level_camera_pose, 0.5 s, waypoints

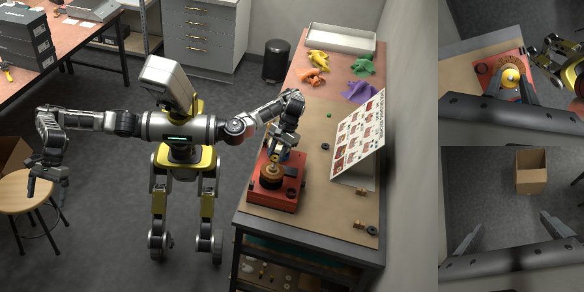R -550 1010 824, -18 82 -54, -95 0 31, 110. L 247 992 1039, -23 95 -21, -68 0 74, 34. Base. Camera 1232, 2 67 74, 100 -3 0
R363752456482582446405500531110 L562748510477595479432500574034 B500500500

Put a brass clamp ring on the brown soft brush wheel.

L562750510477595479432500574025
